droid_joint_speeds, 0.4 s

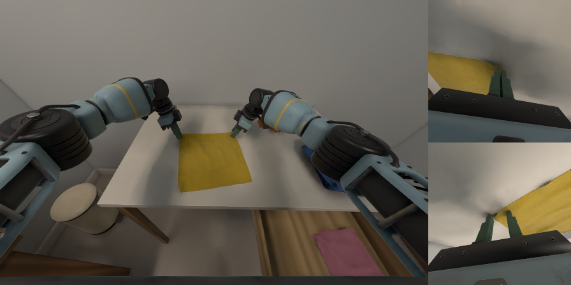R joints 107 9 -81 35 97 -69 -54, 710 -94 836, 12 40 -91, -96 27 -1, 29. L joints 115 15 -98 40 111 -82 -67, 661 154 861, -11 -26 -96, 99 -1 -11, 2. Torso joints 388. Base. Head 0 46. Camera 201 0 1292, 70 0 -72, 0 -100 0

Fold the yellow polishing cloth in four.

[-0.01, 0.06, -0.01, 0.14, -0.03, 0.02, 0.09, 0.83, 0.00, 0.00, 0.00, 0.01, 0.00, 0.00, 0.01, 1.00, 0.000, 0.000, 0.000, 0.000, 0.00, 0.00]
